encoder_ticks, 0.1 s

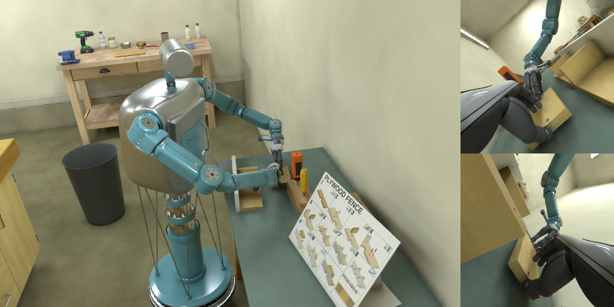R joints 57 2 -78 56 119 -37 -104, 466 164 40, 23 51 -83, -36 84 41, 42, tips 16 18 125, 21 74 125, 4 75 125. L joints 11 55 -23 91 122 -50 -87, 423 267 42, 19 -42 -89, -36 81 -46, 42, tips 15 -17 125, 21 -74 125, 4 -74 125. Torso joints 332. Base. Camera 931 -1375 1055, -37 80 -47, 92 38 -8
2699,2071,1166,2686,3398,1624,862,42,16,18,125,21,74,125,4,75,125,2170,2674,1784,3078,3435,1477,1056,42,15,-17,125,21,-74,125,4,-74,125,332,0,0,2048

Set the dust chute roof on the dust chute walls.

2698,2069,1167,2693,3400,1624,864,27,18,33,122,21,75,125,4,74,125,2171,2671,1784,3082,3438,1478,1057,27,16,-33,122,21,-74,125,4,-74,125,332,0,0,2048
